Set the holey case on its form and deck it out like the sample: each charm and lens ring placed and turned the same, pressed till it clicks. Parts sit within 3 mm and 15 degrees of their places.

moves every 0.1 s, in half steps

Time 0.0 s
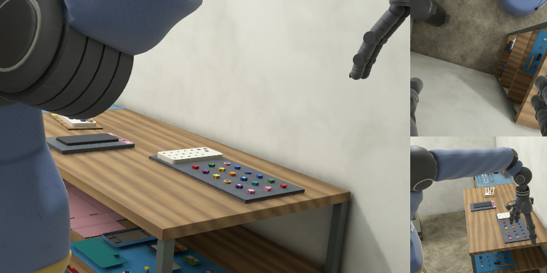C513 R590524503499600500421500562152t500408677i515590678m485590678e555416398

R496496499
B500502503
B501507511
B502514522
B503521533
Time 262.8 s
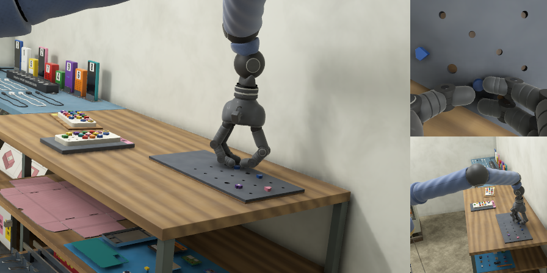C513 R531603625500600501408499539006t500484659i515514661m485510659e516471524

Rt500502499
hold
hold
hold
R499478498
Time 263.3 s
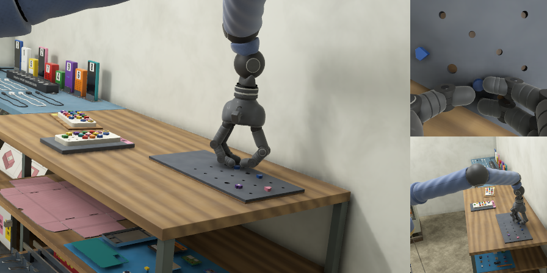C513 R531603625500600501408499539006t500484659i515514661m485510659e516471524

R494458498
R481446501
R463448504
R436458513
R413472519
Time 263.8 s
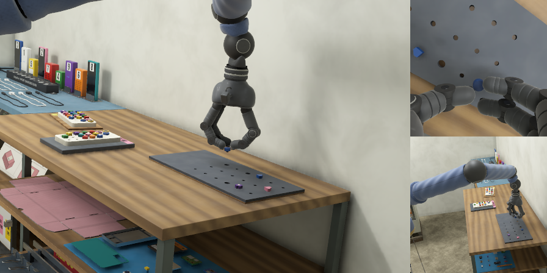C513 R522592628500600501408500539006t500484659i515514661m485510659e514466523

R396484522
R391490525e498516535
R387494526
R387496524
R387498524
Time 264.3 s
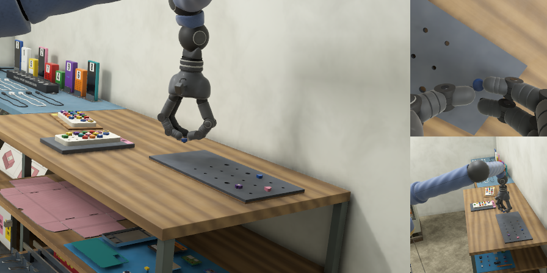C513 R494591635501600501408500539006t500484659i515514661m485510659e514469531

R391498523
R391496523e479494559
R389496524e465466565
R389496524e458460567
R389496524
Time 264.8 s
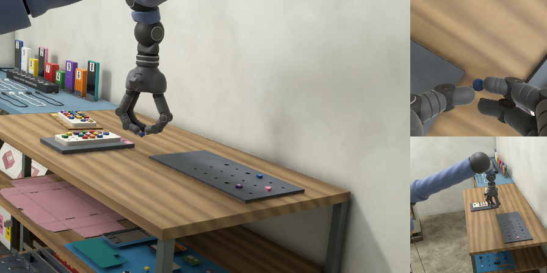C513 R465591642501600500408501539006t500484659i515514661m485510659e506463547

R389496524
R387496526
R387496526
R389496524
R395498524
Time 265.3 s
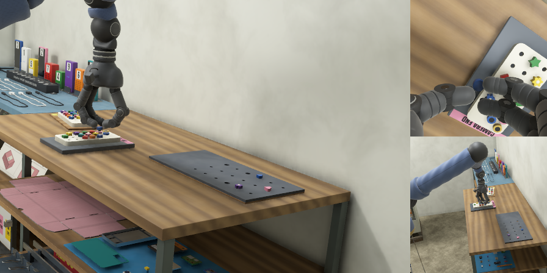C513 R436591650501600500408501539006t500484659i515514661m485510659e492454567

R402502522
R422508517
R442514513
R467516507
R485516502
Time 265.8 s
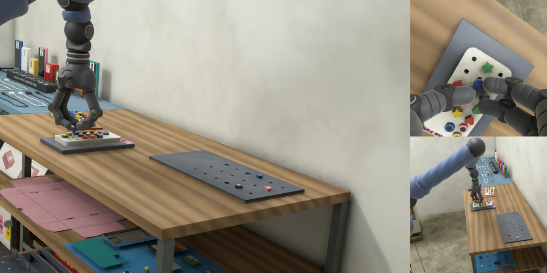C513 R421595654500600500408500539006t500484659i515514661m485510659e481452580

R496514499
R499510498
hold
hold
hold
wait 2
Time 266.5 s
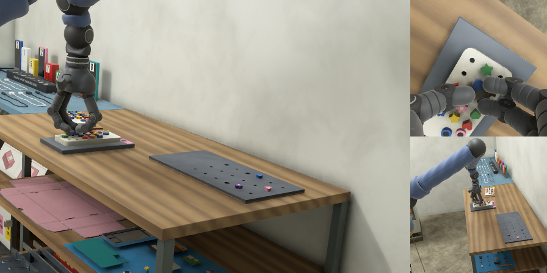C513 R421597654500600501408499539006t500484659i515514661m485510659e481453581

hold
R499498498
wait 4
R499498498
R499500498
R499502498
hold
R499500498
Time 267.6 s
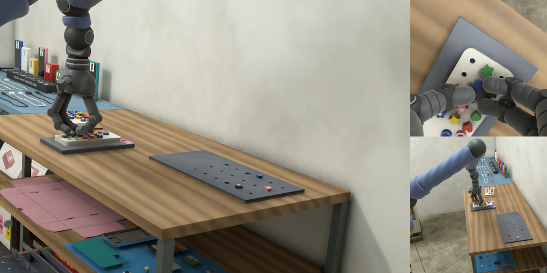C513 R421598654500600501408500539006t500484659i515514661m485510659e481453581

hold
hold
hold
Rt500501500i500498499
Rt500499500i500499500
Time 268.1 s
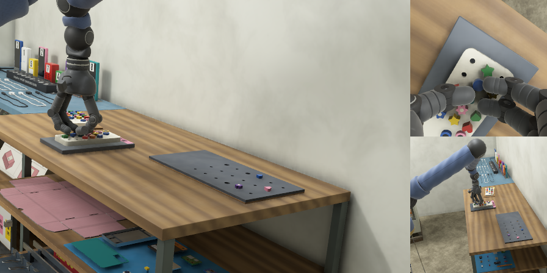C513 R421598654500600501408499539006t500484659i515514661m485510659e481454581

Rt500498500i500502500m500502500
Rt500497500i500503500m500503500
Rt500496500i500505500m500505500
Ri500505500
Ri500504500m500503500
